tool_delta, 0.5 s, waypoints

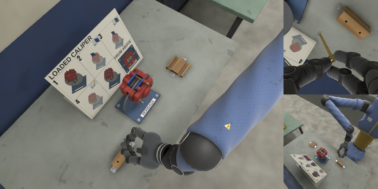R -61 733 109, -62 75 25, -9 25 -96, 0, tips 0 -10 175, 15 14 178, -15 3 175. Base. Camera 926, -1 92 38, 100 1 0

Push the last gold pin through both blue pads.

R527464477509503429501t500510496i500486495m500496498 B500500500
